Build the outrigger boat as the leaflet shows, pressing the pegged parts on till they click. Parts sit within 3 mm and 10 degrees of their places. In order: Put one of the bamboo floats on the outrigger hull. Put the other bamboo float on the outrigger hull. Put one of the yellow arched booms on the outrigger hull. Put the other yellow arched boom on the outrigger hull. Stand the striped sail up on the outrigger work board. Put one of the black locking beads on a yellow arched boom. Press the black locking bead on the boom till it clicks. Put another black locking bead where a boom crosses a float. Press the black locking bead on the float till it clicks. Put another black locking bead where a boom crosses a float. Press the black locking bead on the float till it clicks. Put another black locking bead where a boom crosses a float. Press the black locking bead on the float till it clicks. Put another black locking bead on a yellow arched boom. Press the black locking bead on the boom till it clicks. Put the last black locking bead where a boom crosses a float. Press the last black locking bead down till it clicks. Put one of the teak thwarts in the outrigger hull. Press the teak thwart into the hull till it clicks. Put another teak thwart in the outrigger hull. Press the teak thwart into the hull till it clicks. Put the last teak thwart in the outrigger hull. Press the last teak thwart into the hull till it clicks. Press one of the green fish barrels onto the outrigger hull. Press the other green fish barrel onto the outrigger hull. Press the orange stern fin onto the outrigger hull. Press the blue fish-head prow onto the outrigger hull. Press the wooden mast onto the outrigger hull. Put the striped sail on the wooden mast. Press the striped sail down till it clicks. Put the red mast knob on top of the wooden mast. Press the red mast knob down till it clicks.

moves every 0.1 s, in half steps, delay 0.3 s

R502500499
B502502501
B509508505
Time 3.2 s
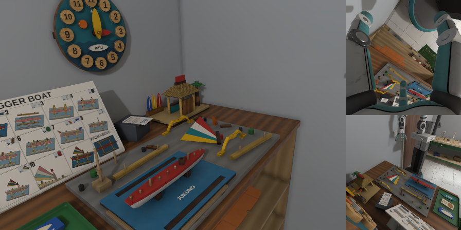C520 R669527426500600500420500440158t500410647i585472647m553573647r447573647l415472647e682392356

B518516509
R494500502 B526524514
B533531518
B539537521
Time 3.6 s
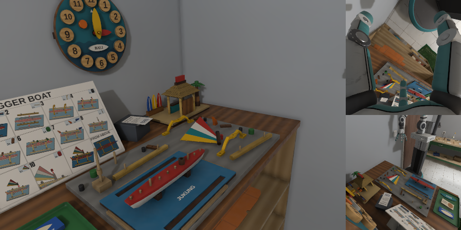C520 R666527426500600500420500440158t500410647i585472647m553573647r447573647l415472647e680392356

B543541523
B546543524
B547544525
B546543525
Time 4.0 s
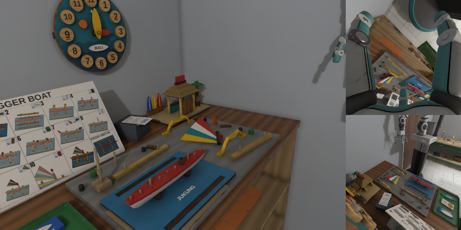C520 R639527428500600500424500435158t500410647i585472647m553573647r447573647l415472647e661392359

B543541524
B539537521
B534532518
B528526515
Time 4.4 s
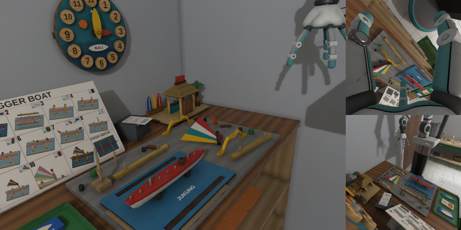C520 R604528428500600500429500430158t500410647i585472647m553573647r447573647l415472647e631392361

B520519511
B511510506
hold
hold
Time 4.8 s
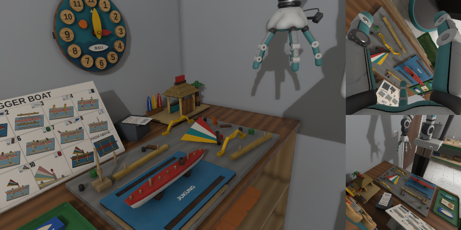C520 R580528427500600500433500426158t500410647i585472647m553573647r447573647l415472647e609392360

hold
hold
hold
hold
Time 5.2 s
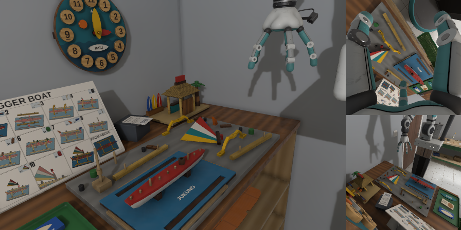C520 R578527426500600500433500426158t500410647i585472647m553573647r447573647l415472647e605392360

hold
hold
R503500500
R503508500e500508500
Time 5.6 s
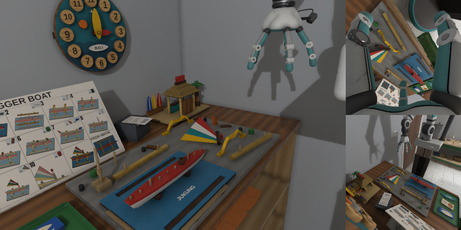C520 R578527426500600500433500426158t500410647i585472647m553573647r447573647l415472647e605392360

R502518499e500520500
R500528500e500530497
R500536500e500538500
R503546500e498542504
R503552500e496542508
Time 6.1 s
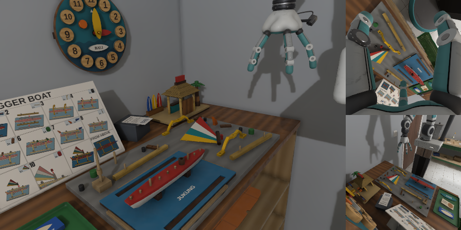C520 R578530426500600500433500426158t500410647i585472647m553573647r447573647l415472647e605394361

R500546500e498542504
R500540500e502540499
R502538499e500540497
R503540500e500540500
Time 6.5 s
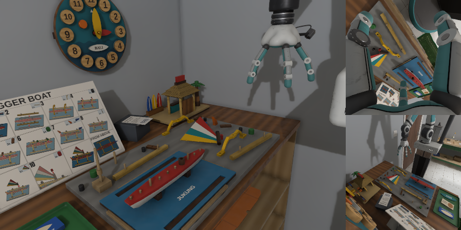C520 R578540426500600500433500426158t500410647i585472647m553573647r447573647l415472647e604403362

R503540500e500540500
R501538502e502540499
R500538500e502540499
R502538499e500540497
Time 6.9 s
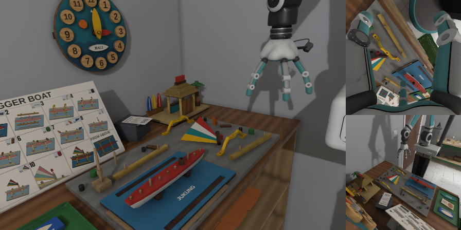C520 R578549426500600500433500426158t500410647i585472647m553573647r447573647l415472647e604412362

R502538499e500540497
R502538499e502540499
R501538502e500540500
R501540502e500540500
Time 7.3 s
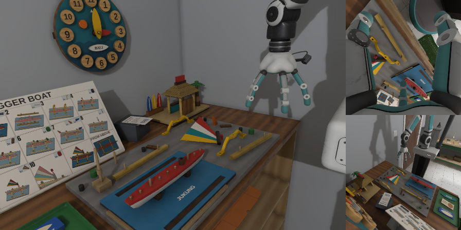C520 R578558426500600500433500426158t500410647i585472647m553573647r447573647l415472647e604421362

R502540499e500542500
R502540499e500540500
R502540499e500540500
R501536502e500540497
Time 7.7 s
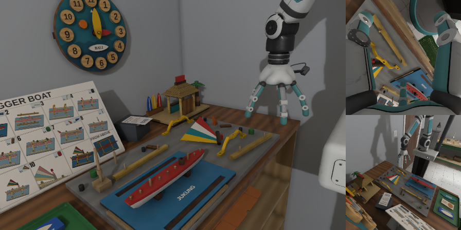C520 R578567427500600500433500426158t500410647i585472647m553573647r447573647l415472647e604430362

R501530502e504540492
R502520499e504532489
R502508499
hold
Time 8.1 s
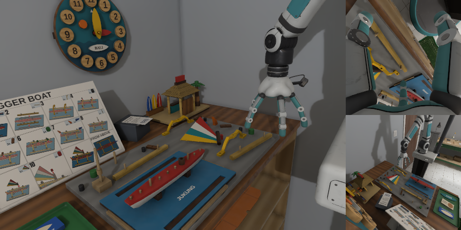C520 R578576426500600500433500426158t500410647i585472647m553573647r447573647l415472647e604439362

hold
hold
hold
hold
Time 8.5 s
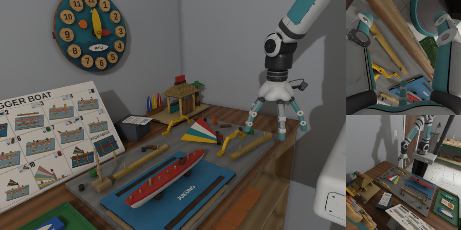C520 R578578426500600500433500426158t500410647i585472647m553573647r447573647l415472647e605443360

Ri503499499l497499499
Ri512496494l488496494
Ri519494489l481494489
Ri516495491l484495491
Ri513496491l487496491
Ri511496491l489496491
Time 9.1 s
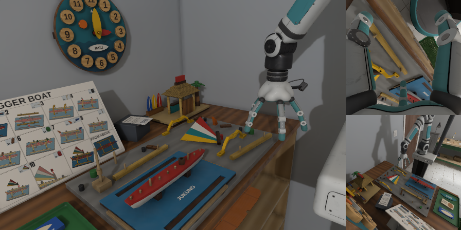C520 R578578426500600500433500426158t500410647i589471645m553573647r447573647l411471645e605443360

Ri505498495l495498495
Ri508498493l492498493
R500500500t500501500i505499495m499499500r501499500l495499495
R484500499500504500500t500504500m497496500r503496500
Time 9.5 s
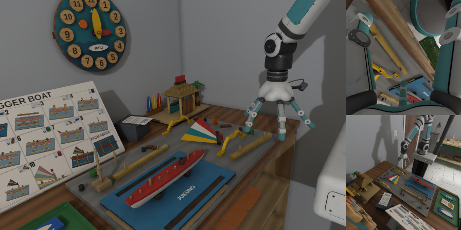C520 R578578426500600500433500426158t500410647i607465634m553573647r447573647l393465634e605443360

R463500498500510500500t500508500m496494500r504494500l498499498
R439500496500516500500t500510500m495492500r505492500
R422498496500524500500t500510500m494492500r506492500
R411498495500530500500t500508500m494491500r506491500
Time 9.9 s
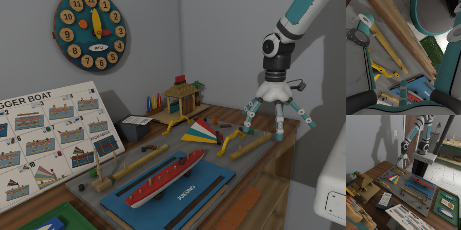C520 R575578426500600500431500427157t500413647i612464630m551570647r449570647l388464630e604443361

R406500496500534503500t500507500m494492500r506492500
R406500496500538503500t500505500m494491500r506491500
R406500496500540503500t500506500m493491500r507491500
R405498494500542500500t500506500m493491500r507491500
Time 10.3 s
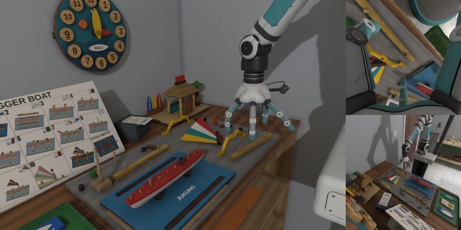C520 R557578425501600500419501442133t500425647i613464629m544560647r456560647l387463629e599444365

R407498493500544500500t500507500m493491500r507491500
R406498496500546503500t500508500m493491500r506491500
R406500496500546503500t500508500m493491500r507491500
R406500496500546503500t500509500m493491500r507491500
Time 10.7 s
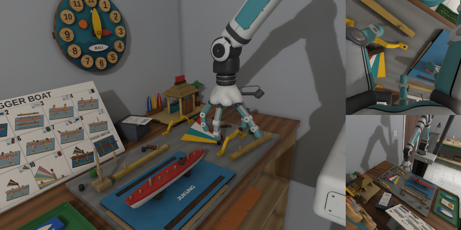C520 R536578424501600500405501470111t500432647i613464629m536549647r464549647l387463629e590447370

R408498494500546503500t500508500m493490500r507490500
R408498494501546502500t500509500m493490500r507490500
R408498494500544500500t500509500m493490500r507490500
R406498496500542503500t500510500m493490500r507490500
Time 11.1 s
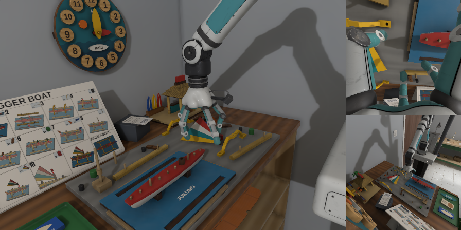C520 R515578423501600500400501504087t500442647i613464629m528539647r472539647l387463629e579451374

R408500494500540503500t500511500m493490500r507490500
R410502493501538502500t500512499m493490499r507490499
R411506495501534502500t500512499m496495499r504495499
R418512497500530503500t500511500m497496500r503496500
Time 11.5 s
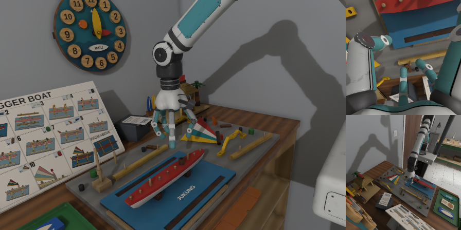C520 R493578422500600500407500537061t500454647i613464629m520528647r480528647l387463629e567458377

R429518496498524501500t500511500r502498500
R450524497500516500500t500504499m499498499r501498499
R473528498501510502500t500511495i498500502m493490495r507490495l502501502
R490526500t500502500i500499500m500499500r500499500l501500500
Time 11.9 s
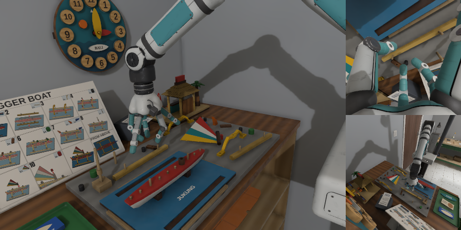C520 R474581421500600500419500559039t500468647i613464629m515521647r485521647l387463629e554467379

R500524500t500502502r499501501l500500499
R503522500t500499503i501500500m503504502l499500499
R503522500t500505498i499501502m497497498r503497498l500500501
R503514500t500501500i500501500m501501500r499501500l499500500
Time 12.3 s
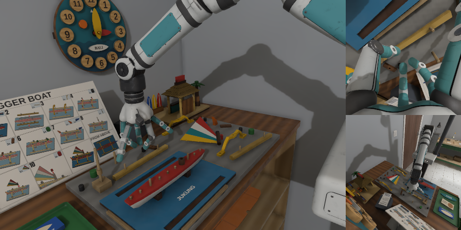C520 R468587421500600500423500564026t500476645i612463629m512516645r488516645l389464631e548474381

R503504500
Rm502503501
Rr499502501
hold
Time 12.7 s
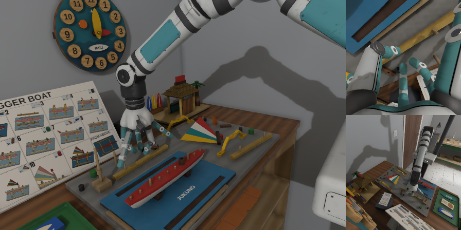C520 R468591421500600500423500564027t500477646i612464630m513517645r487517645l387463629e547476381

hold
hold
R504496499
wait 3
R503516498
R506534495
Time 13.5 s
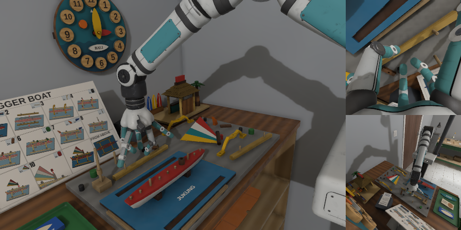C520 R468591420500600500423500564032t500476647i613464629m514519646r486519646l387464629e547476381

R505538496
R503532498
R502516499
hold
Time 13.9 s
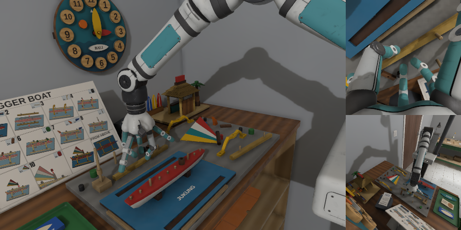C520 R469596420500600500423500564032t500476647i613464629m514519646r486519646l387464629e546477382

R503498500
hold
Rt500502500m499499500r501499500
Rt500505500m497497500r503496500
Rt500505500
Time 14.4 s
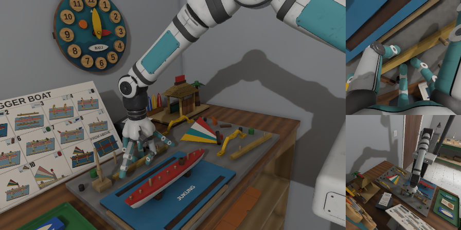C520 R469600420500600500423500564032t500476647i613464629m514519646r486519646l387464629e544479382

Rt500505500m497496500r503496500
Rt500505500m498496500r503496500
Rt500505500m498496500r503496500
Rt500505500m497496500r503496500
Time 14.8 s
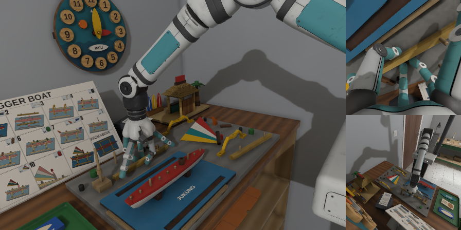C520 R469600420500600500423500564024t500481647i613464629m512517646r488516647l387464629e544479382

Rt500500499m497496500r500499500
Rt500503498i499500501m499498499r501497498
Rt500507496i497501503m498496497r503495497l502501502
Rt500509496i494502505r504495497l506502506
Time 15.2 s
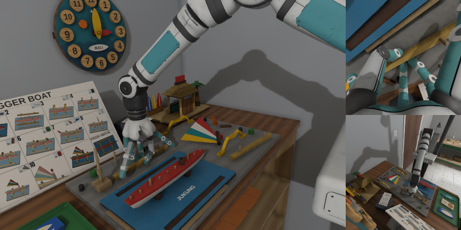C520 R469599420500600500423500564017t500484648i613464629m510514647r491514647l387464629e544479382

Ri494502505m498496497r503495497l508502506
Ri494502505m498495497l508502506
Rt500506497i494502505r502494497l506502505
Ri494502505l503501502
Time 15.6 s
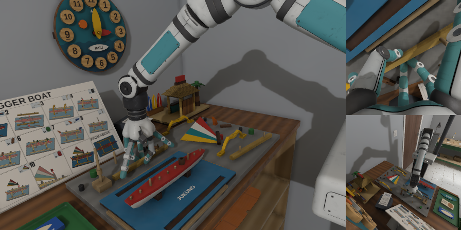C520 R469600420500600500423500564015t500485646i609465632m509513646r491513647l391465633e544479382

Ri501499499l498500499
Ri501499499l498499499
Rl498499499
Ri501500499l498499499
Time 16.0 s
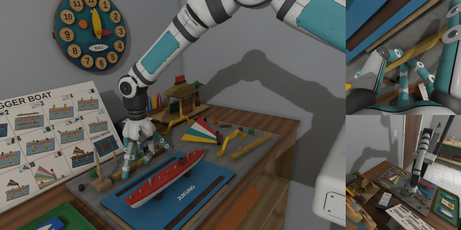C520 R469600420500600500423500564015t500485647i603467638m509513646r491513646l401468641e544479382

Rl498500499
hold
Ri501499499
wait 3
R503488500
R503478498
R504464492
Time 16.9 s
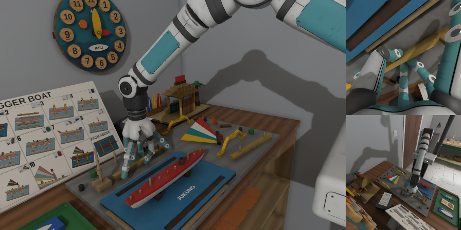C520 R469600420500600500423500564015t500485647i605465635m509513646r491513646l399467639e544479382

R508454481
R519452458500502500500
R526462435500504500500
R529482425500504500500
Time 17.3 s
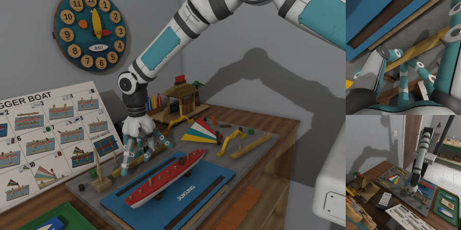C520 R469596419500600500423500564015t500485647i605465635m509513646r491513646l399468639e546477381

R529500428
R523512448497502500500
R514516469
R508512487
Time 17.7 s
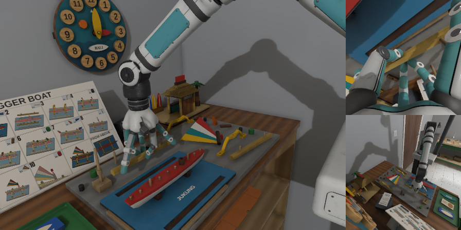C520 R473588406500600501424499566015t500485647i605465635m509513646r491513646l399468639e551468374

R502504496500500500500
hold
hold
R504506499
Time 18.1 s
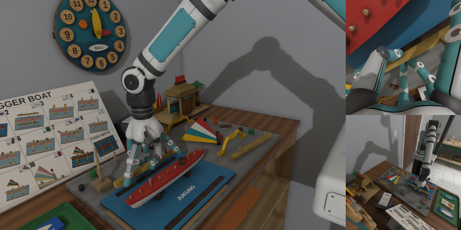C520 R476591398500600500425500566015t500485647i605465635m509513646r491513646l399468639e552466371

R504516499500502503500
R503520500
R503518500
R504510502498500501500
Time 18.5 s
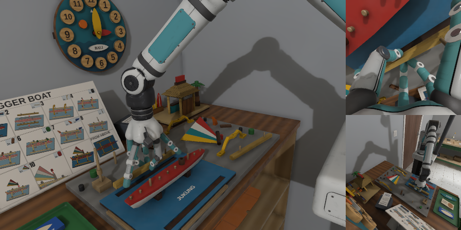C520 R476592398500600500425500566015t500485647i605465635m509513646r491513646l399468639e552466371

R505502504
R505498504500500500500
R503498500502500499500
R503500500
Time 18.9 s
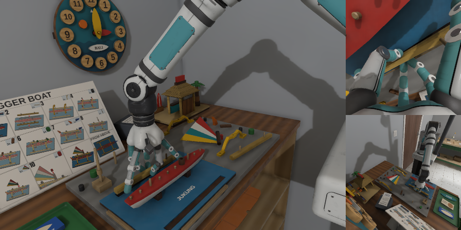C520 R476596398499600499426500567015t500485647i605465635m509513646r491513646l399468639e551468372

hold
hold
hold
Rt500503499i501500499m499498499r501497499
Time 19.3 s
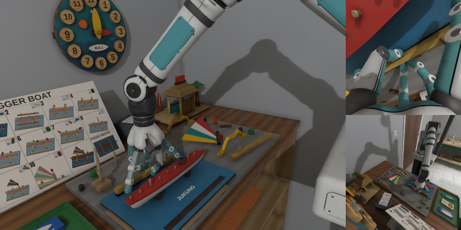C520 R476597399499600500426500567015t500485647i605465635m509513646r492513646l399468639e550468372

Rt500499500i500501500m499500500r500499500l499500500
Ri499500500m500501500r500501500
Ri500500501m501501500r499501500
Rt500500499
Rt500499500m502501500r498501500l501500501
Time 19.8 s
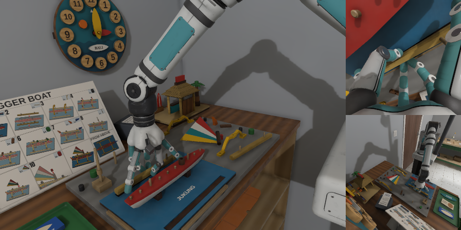C520 R477597399499600500426500567016t500484647i606465635m509513646r492513647l399468639e550468372

Rt500495500i500500499m503503500r497503500
Ri502499498
Ri503499497l496498496
Rl494498495
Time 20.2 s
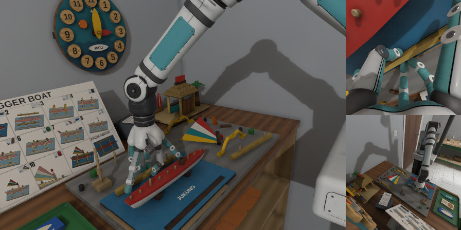C520 R477597399499600500426500567018t500483647i606465635m510515646r491515647l398468639e550468372

Rl495498496
Ri505499496r499500500l490496491
hold
Rl493498494
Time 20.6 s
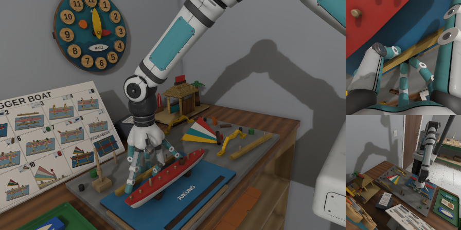C520 R477597399499600500426500567026t500479647i605465636m512517646r488517647l398467638e550468372

Ri504499496l493498494
R503496500t500499500i504499496m501501501r499501500
R503492500l497499497
R504480499t500499500m501501500
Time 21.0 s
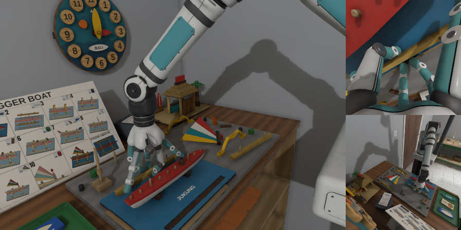C520 R477597399499600500426500567027t500478647i609465632m512517646r488517647l392465633e550468372

R508462501
R520444507
R543434517502502499500
R565440526502504499500
